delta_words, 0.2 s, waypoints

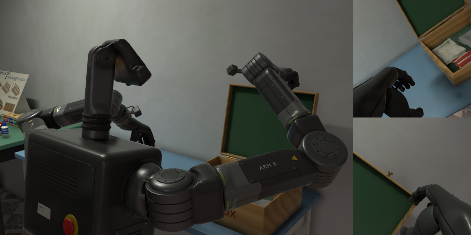R 331 226 1150, 36 83 43, 53 -56 64, 56, tips 15 11 124, 24 82 125, 6 82 125, -10 41 66, -21 39 59. L -122 439 1224, 8 99 -6, -64 0 -76, 52, tips 15 -13 124, 21 -80 126, 4 -81 126, -13 -81 122, -27 -82 109. Base. Camera 615, 0 25 97, 100 1 0

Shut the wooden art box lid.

R left 3 up 6 away 17 tipaway 1 tipright 1 open 1t500500500i500501500m500501500r500500499l500500500 L right 0 open 1t500500500i500500500m500500500r500500500l500500500 B500500500
